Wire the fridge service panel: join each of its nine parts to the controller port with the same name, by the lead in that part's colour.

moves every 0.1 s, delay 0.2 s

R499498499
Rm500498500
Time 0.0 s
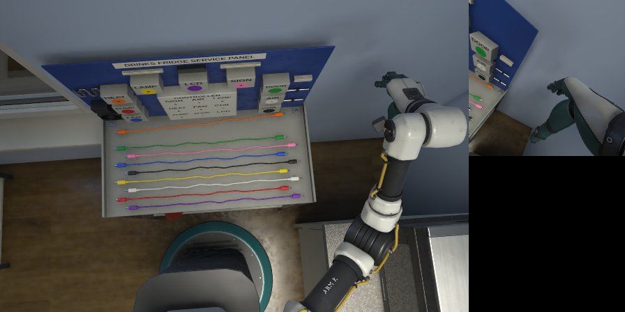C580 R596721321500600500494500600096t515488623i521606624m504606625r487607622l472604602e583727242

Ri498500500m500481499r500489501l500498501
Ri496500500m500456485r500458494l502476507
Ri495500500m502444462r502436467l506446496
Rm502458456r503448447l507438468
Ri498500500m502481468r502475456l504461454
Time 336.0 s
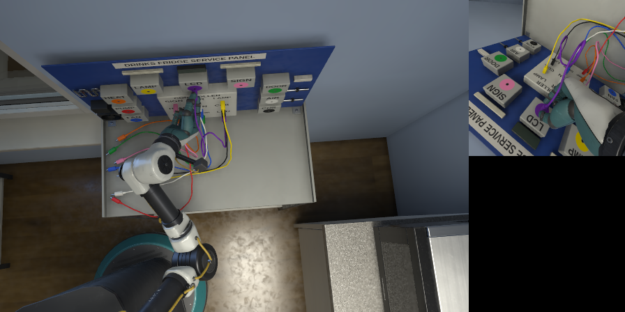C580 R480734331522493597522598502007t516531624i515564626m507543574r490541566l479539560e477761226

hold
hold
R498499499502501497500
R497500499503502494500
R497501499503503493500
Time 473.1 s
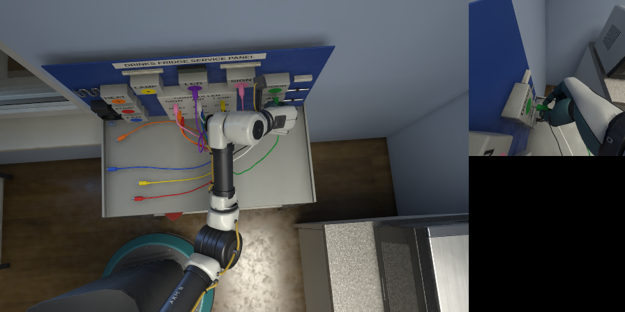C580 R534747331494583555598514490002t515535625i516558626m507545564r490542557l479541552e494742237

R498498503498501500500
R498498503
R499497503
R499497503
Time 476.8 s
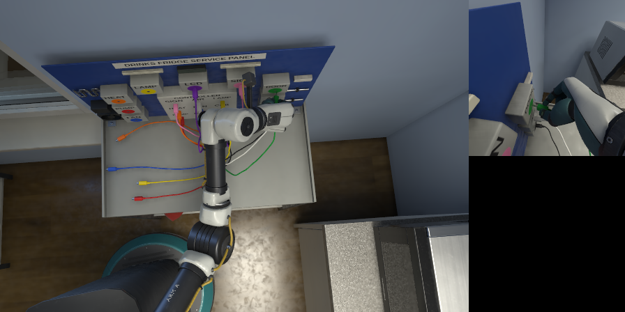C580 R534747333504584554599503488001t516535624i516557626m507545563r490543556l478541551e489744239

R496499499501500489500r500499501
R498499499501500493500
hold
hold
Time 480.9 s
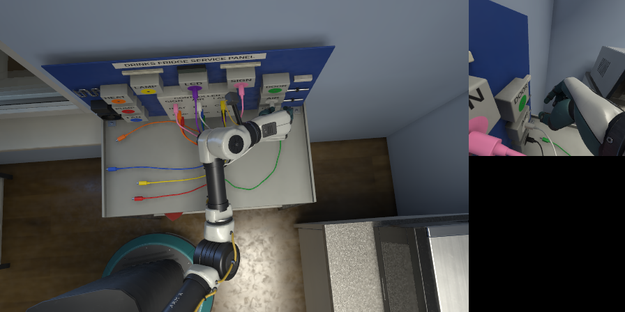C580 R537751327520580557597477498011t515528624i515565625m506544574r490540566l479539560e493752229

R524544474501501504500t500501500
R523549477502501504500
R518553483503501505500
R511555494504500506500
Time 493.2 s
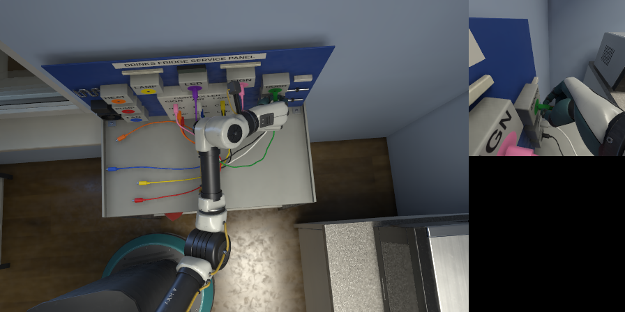C580 R533747336515576564599488491000t514537623i516558625m507545563r490543556l479542551e487749236

R499500504500498500500
R499499503
hold
hold
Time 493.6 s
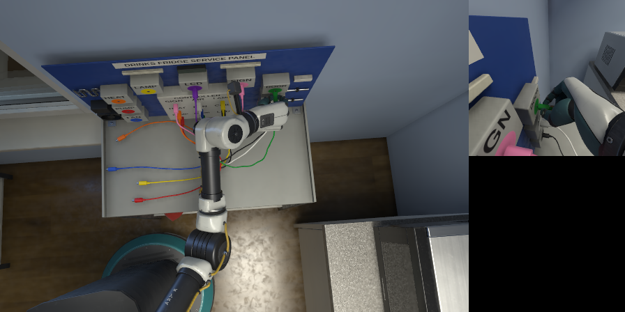C580 R533747336515576564599488491000t514537623i516558625m507545563r490543556l479542551e487749236

hold
R501499503500496500500
R503499502499493501500
R503499500
R501499499500497500500
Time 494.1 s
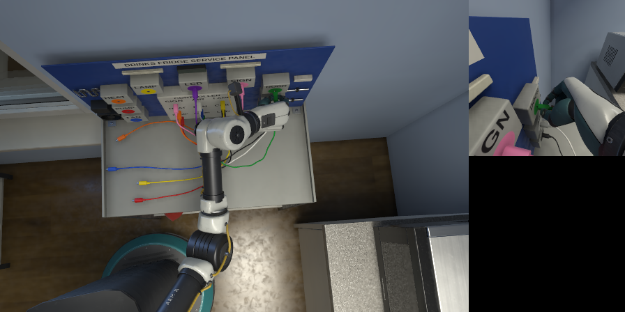C580 R533747336513576564599488494000t514537623i516558625m507545563r490543556l479542551e488749235

Rt508527488i505474487
hold
R499498500
hold
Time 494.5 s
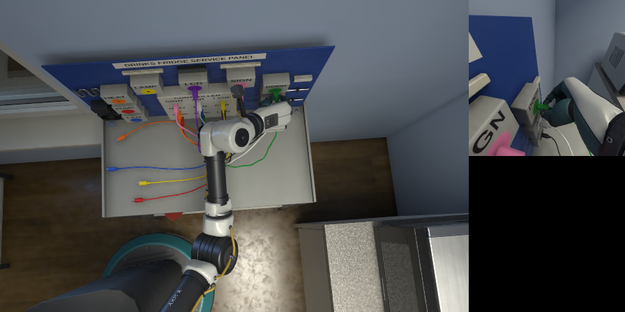C580 R534747335509576564599489499000t515537624i516558625m507545563r490543556l479542551e491749233

hold
R497498502501503500500t508533483i506468482
R495498504501506500500t509535482i507467481
R494498506501509500500t509535481
R493499509501510499500i507466481
R493500512502510499500
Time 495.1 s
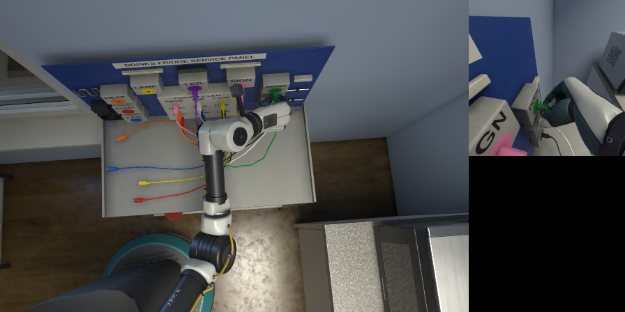C580 R533747335512576564599489496000t515537623i516558625m507545563r490543556l479542551e489749234

R493501513502508499500
R494502513501505500500t506533483i507465480
R496503512
R497505510
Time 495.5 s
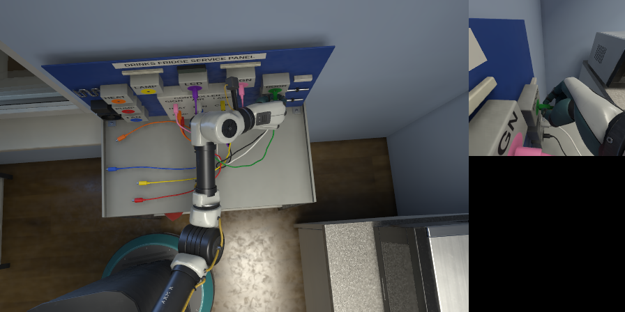C580 R532747336521575563598488482000t513539622i516559625m507545563r490543556l479542551e482747240

hold
R496504506
R496502505500497501500
Rt515529485i507464479
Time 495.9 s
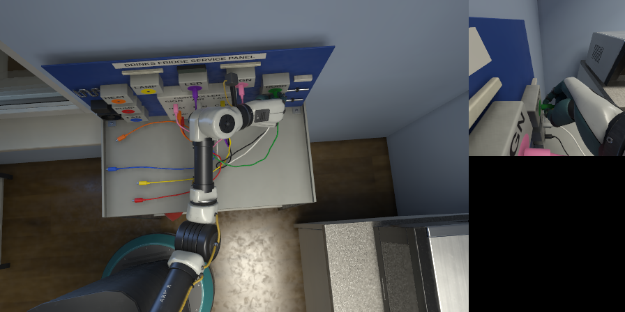C580 R533747338523575562597487479000t506542621i517560626m507545563r490543556l479542551e481746241

hold
hold
R497502504500494500500
R499501503499489501500
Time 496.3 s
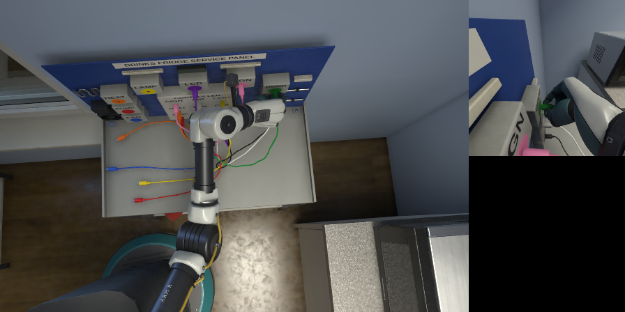C580 R533747338522575563597488481000t507542621i516560626m507545563r490543556l479542551e482747241

R501501503499486501500
R501500502499487501500
R501501501499491501500t515531483i508465480
R500501501
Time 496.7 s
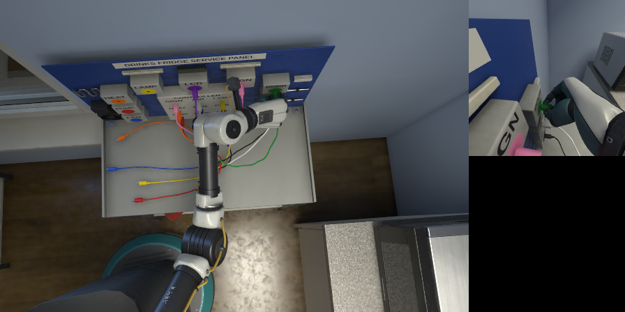C580 R533746337515576564599488491000t508540622i516559625m507545563r490543556l479542551e486748237

R499501501
hold
hold
R499500501t507518493i503482493
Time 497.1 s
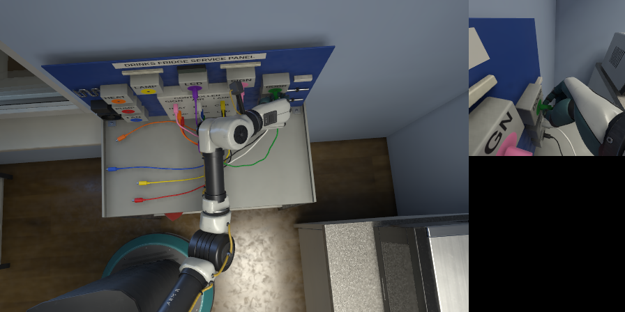C580 R533747337509576564599489499000t509539622i516558625m507545563r490543556l479542551e490748235

R499500500t499500500i500499500
Rt500498500i500502500
Rt501496500i500504500
R498495498t503494500i500505499m500500502r500499502l500499501
R498489495t505493501i499506500m500497504r500500504l501497503
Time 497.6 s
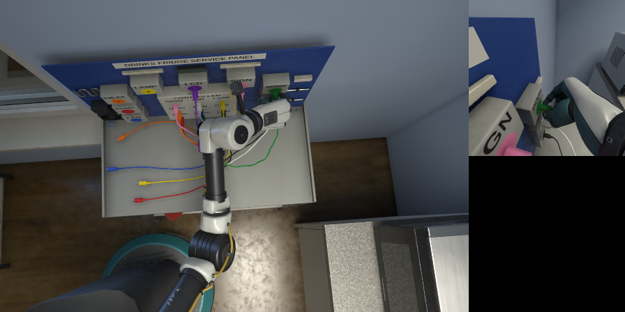C580 R533747337509576564599489499000t508537623i516559625m507545563r490543556l479542551e490748235

R498483491i499502500m500499507r500498506l500498505
R498481489500500499500t503498501m499500506r500499503
R498484490497496495500t502500501m499501507r500500502l500500502
R499489493492492491500r500498503l500501503
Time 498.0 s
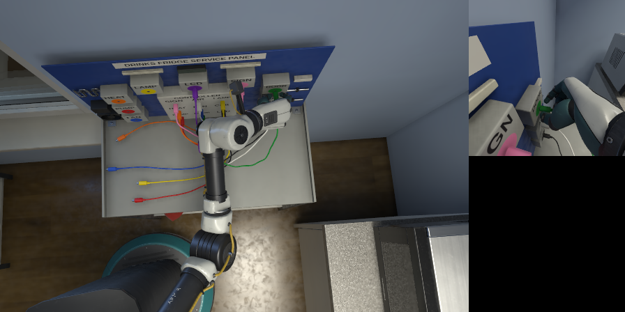C580 R533744336509576564599489499010t513530623i515566625m507543567r490542560l479539554e491748234

R500492495488488486500
R500491494485485482500m500500502r500499503
R501490492482482478500r500500502l500500501
R501490491479480476500
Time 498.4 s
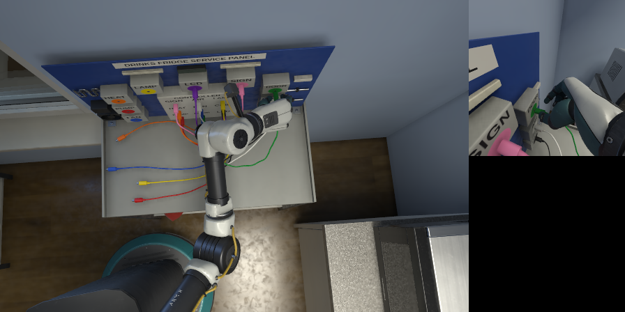C580 R533740333511580559598481507010t514529624i515565625m506543573r490541563l478539557e493748233

R501489490478479474500
R501491490478479474500l501499501
R502492490478478473500
R502492491478478473500
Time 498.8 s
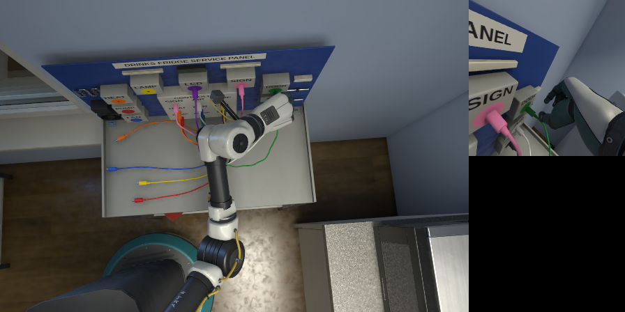C580 R534737330526588540580457543010t515529624i515565625m506543574r490540566l478540559e496747231

R502493490478479473500
R501494490478479474500
R501496491478480474500
R501496491478480473500
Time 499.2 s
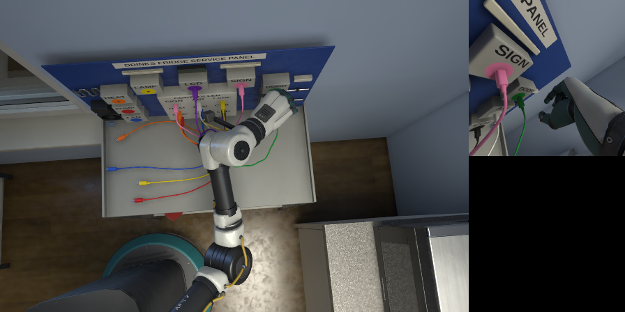C580 R536734325550583524544452576010t515529624i515565625m506543574r490540566l479539559e500747227

R501497491478480473500
R501497492478479473500
R500498492478479473500
R499499492479480473500
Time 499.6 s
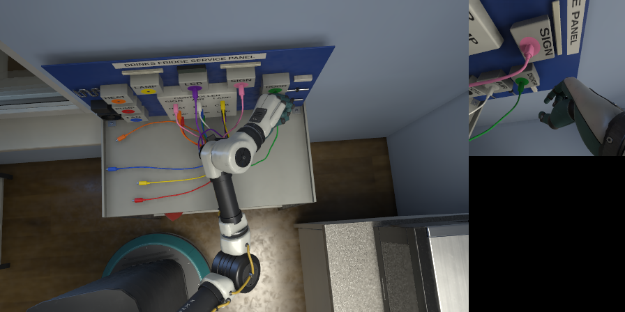C580 R538733322572567518505469595010t515529624i515565625m506543574r490540566l479539559e505747222

R499500493479480472500
R499501494478480472500
R497502494478480472500
R496503495479480472500
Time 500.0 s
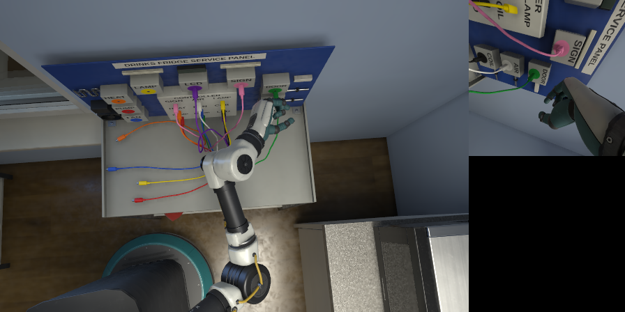C580 R539732319587543524472503596010t515529624i515565625m506543574r490540566l479539559e511745215

R495504496479479472500
R495506498479479473500
R493508499479479472500
R492510500480479473500
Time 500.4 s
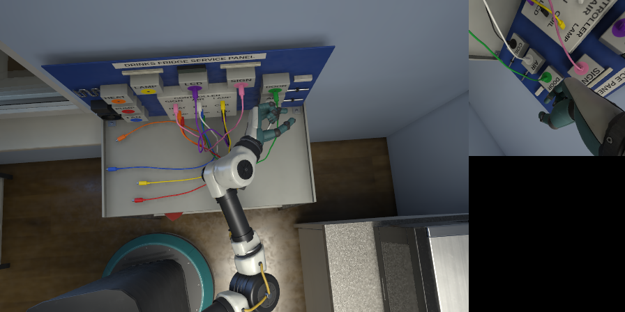C580 R538733318591520537458539582010t515529624i515565625m506543574r490540566l479539559e516742210

R490513503481478472500
R490515505482477472500
R489517507482477472500
R489517509483477472500
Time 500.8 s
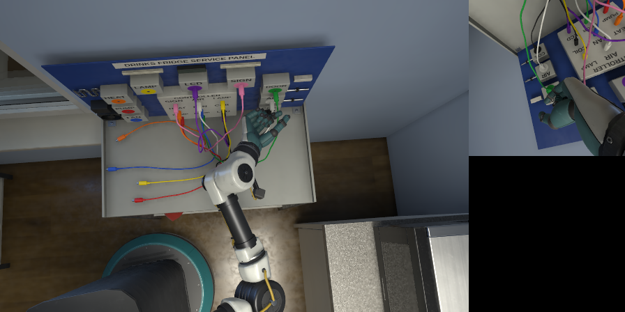C580 R536736319580501560460574553010t515529624i515565625m506543574r490540566l479539559e519741206

R490517513483477472500
R493516516485477473500
R496513517487479476500
R498510515490483479500
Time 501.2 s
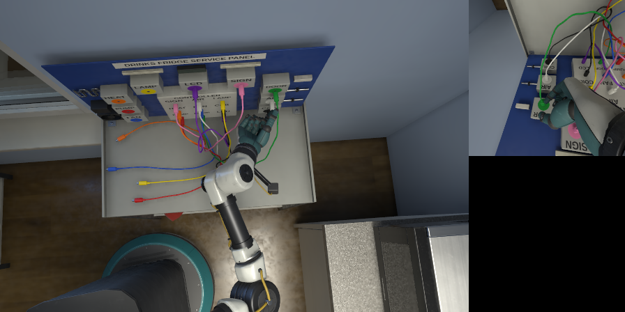C580 R530744324552491585485597519010t515529624i515565625m506543574r490540566l479539559e515746206

R499506512493487485500
R500503508495491490500
R500500504497495494500
R500499502
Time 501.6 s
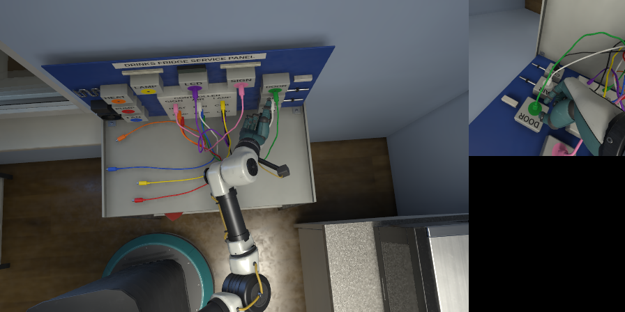C580 R529749331527493596510599504010t515529624i515565625m506543574r490540566l479539559e511749209

hold
R499498500500500499500
hold
hold
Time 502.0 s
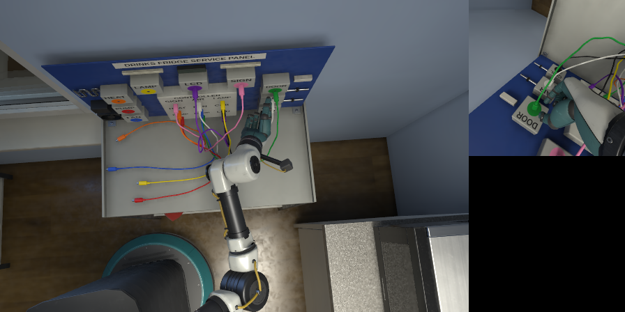C580 R529750332522495597515599502010t515529624i515565625m506543574r490540566l479539559e510749210

R505498500501498500500
R510497502502497500500
R512497502503497500500
R510497502503497501500
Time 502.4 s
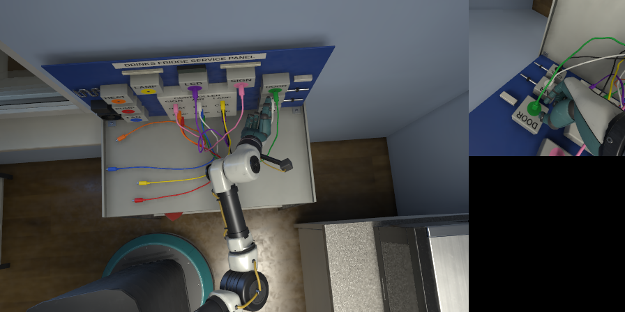C580 R529750333521494597516599502010t515529624i515565625m506543574r490540566l479539559e510749210

R506497501
R503497500
hold
hold
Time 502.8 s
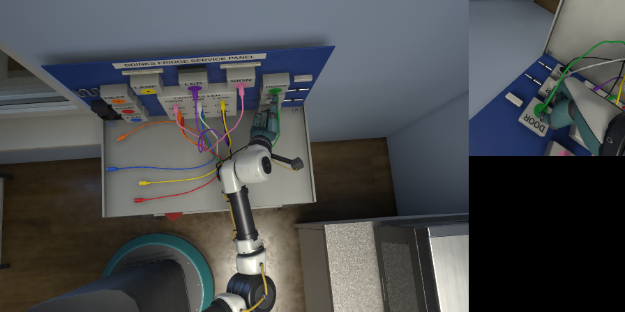C580 R534749334518491598515599506010t515529624i515565625m506543574r490540566l479539559e514746209

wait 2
Rt500505500i500496500
hold
Rt500505500
Rt500505500i500496500
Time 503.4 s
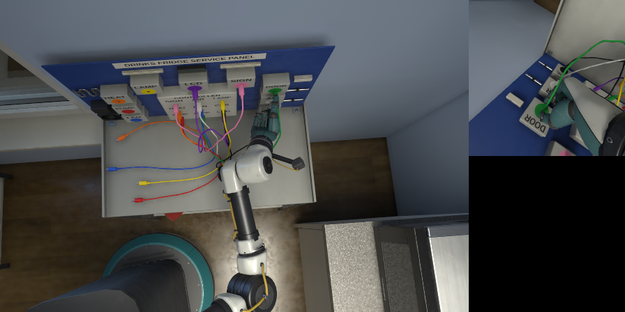C580 R534749334518491598515599506009t515530624i515564625m506543574r490540566l479539559e514745209

Rt500505500i500496500
Rt500499500i500496500
Rt501510497i501491497m500500499
Rt503527489i505475489m500500497r500500498l500500498
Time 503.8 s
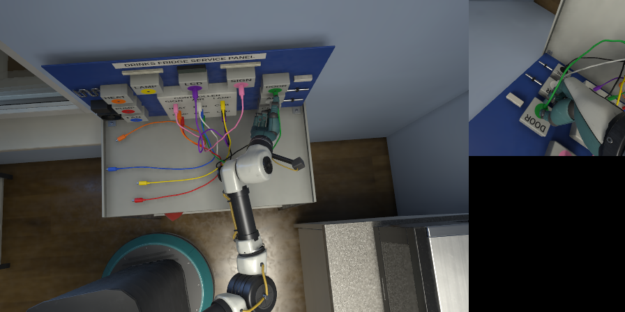C580 R534749334518491598515599506002t515535625i515560626m506543574r490540566l479539559e514745209

Rt506540479i508464479r500500497
Rt506543476i508461476m500500497l501500497
Rm500500497r500500497
Rm500500497r500500497l501501497
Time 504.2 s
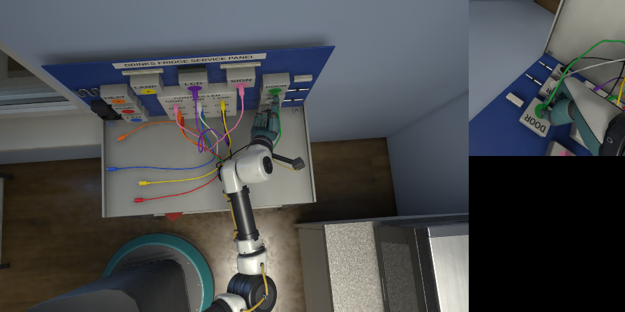C580 R534749334518491598515599506000t515537624i516558625m506544572r490540564l479539558e514745209

Ri508461476m500500497r500500497
Rm500500497r500500497l500500498
Rm500500497r500500497l500500498
hold
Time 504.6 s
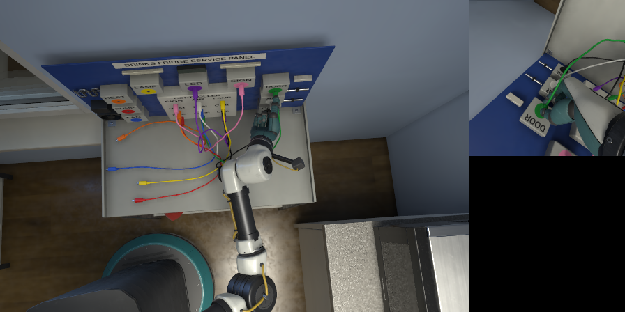C580 R534749334518491598515599506000t514538624i516558625m506544569r491540561l479540555e514745209

Rm500500497r499501498l500501498
hold
hold
Rm500501498r500501499l500501499
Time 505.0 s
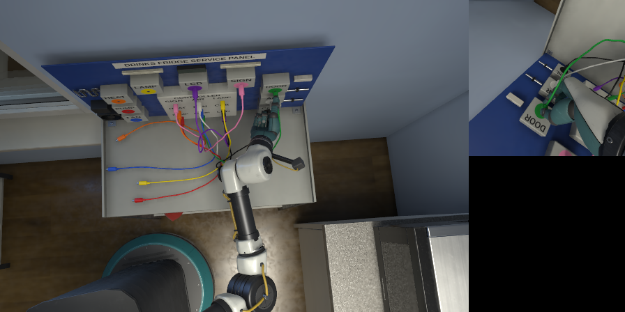C580 R534749334518491598515599506000t514538624i516558625m506544566r491540558l479540553e514745209

R498499500
hold
Rr500502499
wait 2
R497497500497503499500
R496495500493505499500
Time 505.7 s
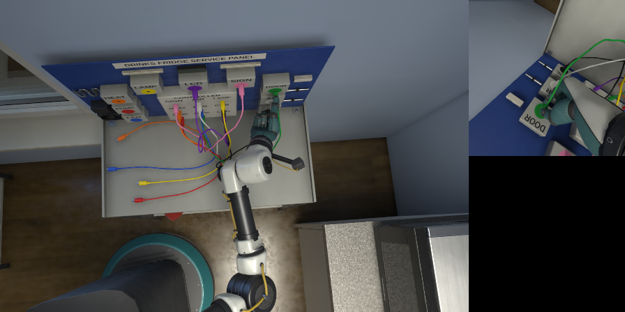C580 R534749334518491598515599507000t514538624i516558625m506545563r490542556l478541551e514746209

R496494500491505499500
R497494501492503499500
R498495503494502500500
R499496504496501500500
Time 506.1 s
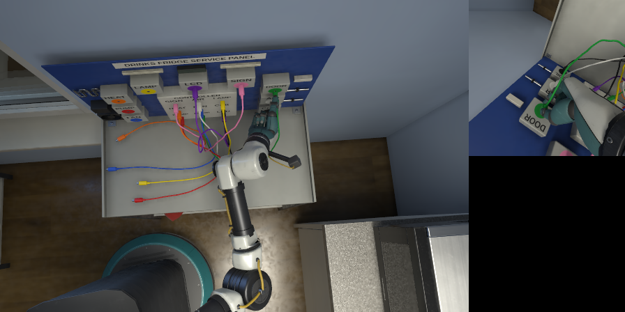C580 R533748334522498597516599499000t514538624i516559625m506545563r490543556l478541551e511747213

R498497505497500500500
R498498506
R498498506
hold
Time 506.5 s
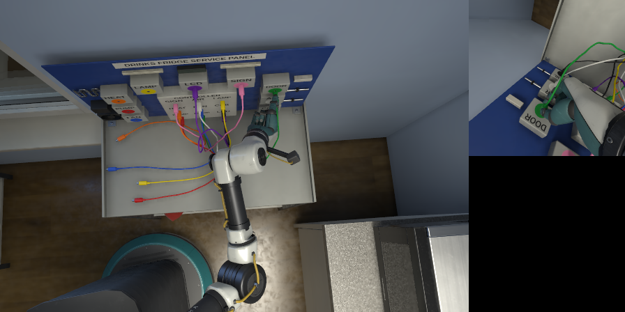C580 R533748334524504597516598492000t514538624i516559625m506545563r490543556l478541551e508747217

hold
R498498507499500500500
R498498508498500500500
R498498509498500500500
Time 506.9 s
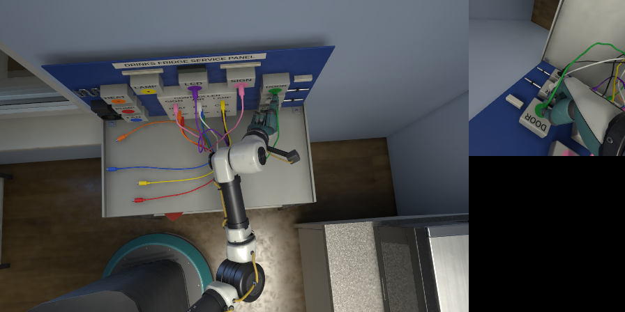C580 R533748334524505597516598491000t514538624i516559625m506545563r490543556l478541551e507748217

R497498511498500499500
R497498512
R498498512499499500500
R498499512
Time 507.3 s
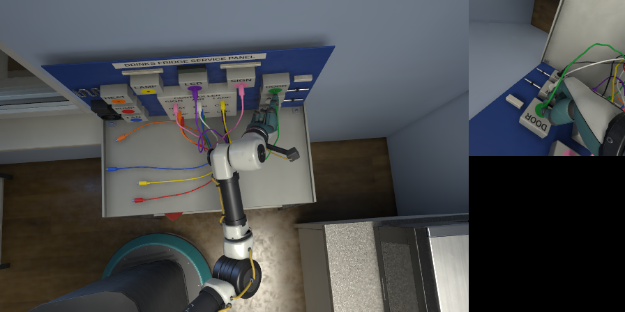C580 R533747334525508596517598487000t515540624i516560626m506545563r490543556l478541551e505748220

R498500510
R498500507502500500500
R498501508
R498501508502499500500
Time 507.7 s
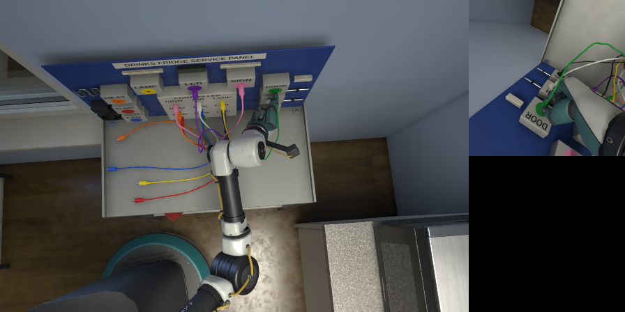C580 R533747336525509596517598486000t515542623i516562626m506545563r490543556l478541551e504748222

hold
hold
R498501508
hold
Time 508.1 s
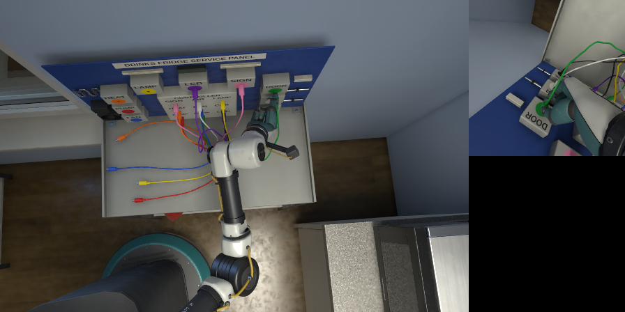C580 R533747336525507597517598488000t515542623i516562626m506545563r490543556l478541551e504748221

hold
R499501505503499501500
R499501502505499501500
R499501500505499501500
R499500498504499500500
R498500497503499500500
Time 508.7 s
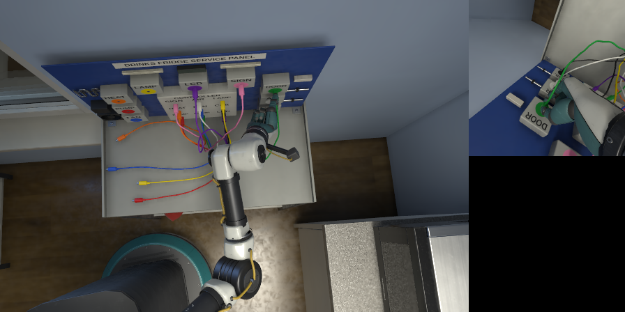C580 R533748335524505597517598491000t515542623i516562626m506545563r490543556l478541551e506748219

R498499497502499500500
R498499497
hold
R498499497501500500500
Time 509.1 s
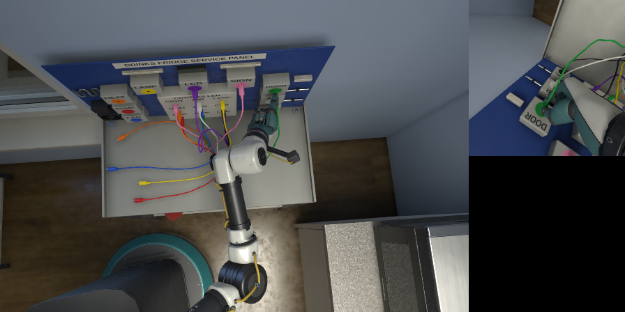C580 R533748335523501597516599495000t515541623i516562626m506545563r490543556l478541551e509748216

hold
hold
R498498499t506536478
R498498500t504526486i506467483m500500502r500499502l500500501
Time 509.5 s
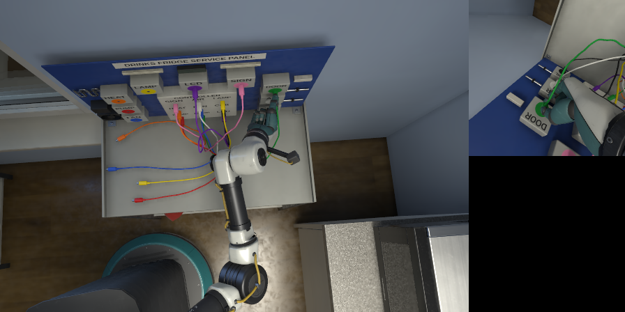C580 R533748335523500597516599496000t515541623i516562626m506545563r490543556l478541551e509748215

Rt501505497i502487495m500499507r500499504l500499503
R498498500t500489501i499502499m500500507r500499506l500499505
R495498499t500487501i499505500m500499509r500499505l500499504
R491498498t500487501i499506500r500500502
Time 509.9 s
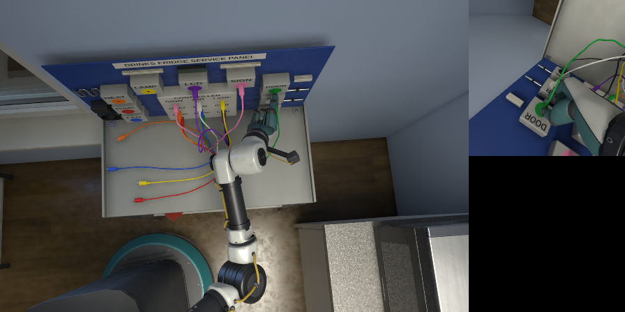C580 R533748335523500597516599496000t515538623i516561625m507544567r490542559l478541553e508748216

R489499494t500493501i499505501r500500502l500500502
R488498491t500499500i500501500r500500502
R490496486
R492493483500501501500r500500502l501500501
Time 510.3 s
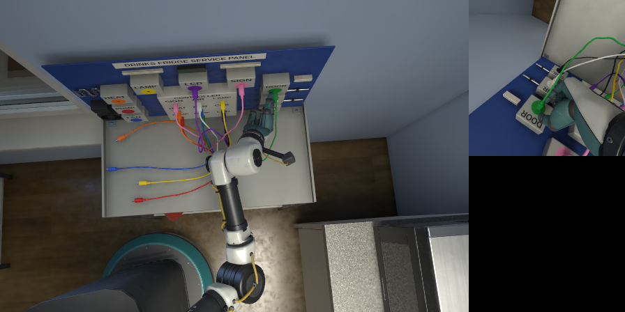C580 R531748334523500597516599496014t515526624i515567625m507543573r490541562l478540556e508749215

R495492484498503505500
R496492486495507510500r500499501
R497492486492512515500r500499501l500499501
R497492484490515519500
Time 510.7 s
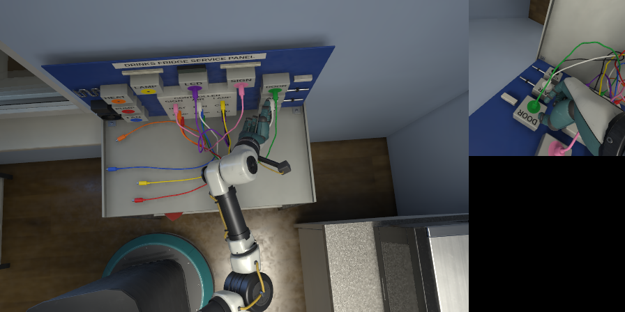C580 R528746328526503597512599494013t515527624i515567625m507543574r490541565l479540558e512747210

R498494481488519522500
R498495479487521525500l500500501
R497496477487523527500
R495498477488523528500
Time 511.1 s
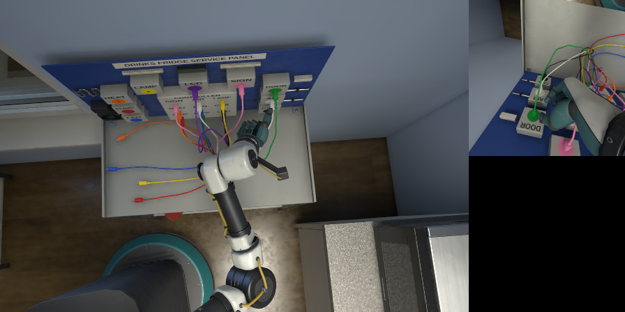C580 R528745322541521589487598482013t515527624i515567625m507543574r490540566l478539559e514742214

R490499478488523527500
R485499478488524527500
R478499476487524527500
R472500474487524526500
